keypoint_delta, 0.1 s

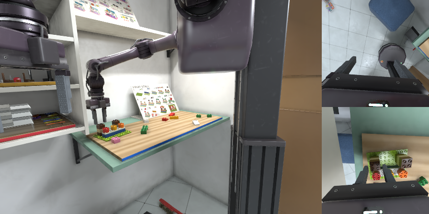R -331 208 808, 1 100 0, 63 0 78, 41. L -206 49 251, 0 100 0, 19 0 98, 110. Base. Camera 308, -1 17 98, 100 4 0

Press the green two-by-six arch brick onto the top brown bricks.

R525485506493499500509499500 L500500500 B500500500
